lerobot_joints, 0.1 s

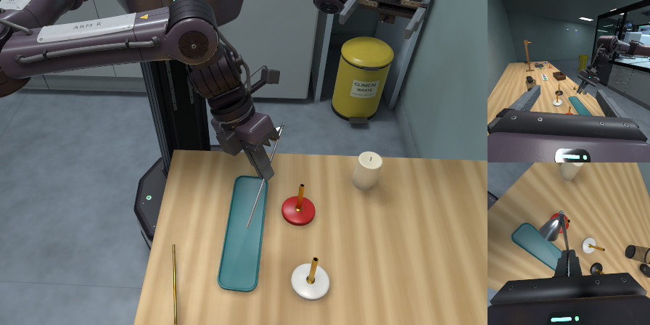R joints 91 41 -85 109 -74 -12 -128, 526 -76 159, 35 23 -91, 90 19 40, 3. L joints -1 42 33 125 -69 25 -123, 451 206 325, 47 -88 -7, -88 -47 -5, 110. Torso joints 686. Camera 919 -348 725, -57 33 -75, 51 86 -1
{"right_j1.pos": 91.3, "right_j2.pos": 40.6, "right_j3.pos": -85.1, "right_j4.pos": 108.7, "right_j5.pos": -74.1, "right_j6.pos": -11.6, "right_j7.pos": -127.6, "right_grip.pos": 3, "left_j1.pos": -1.2, "left_j2.pos": 41.5, "left_j3.pos": 32.6, "left_j4.pos": 125.1, "left_j5.pos": -68.6, "left_j6.pos": 25.2, "left_j7.pos": -122.7, "left_grip.pos": 100, "t1.pos": 685.6}

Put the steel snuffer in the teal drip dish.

{"right_j1.pos": 97.8, "right_j2.pos": 37.9, "right_j3.pos": -94.9, "right_j4.pos": 109.3, "right_j5.pos": -72.9, "right_j6.pos": -12.7, "right_j7.pos": -129.7, "right_grip.pos": 0, "left_j1.pos": -1.2, "left_j2.pos": 41.5, "left_j3.pos": 32.6, "left_j4.pos": 125.1, "left_j5.pos": -68.7, "left_j6.pos": 25.2, "left_j7.pos": -122.7, "left_grip.pos": 100, "t1.pos": 685.4}
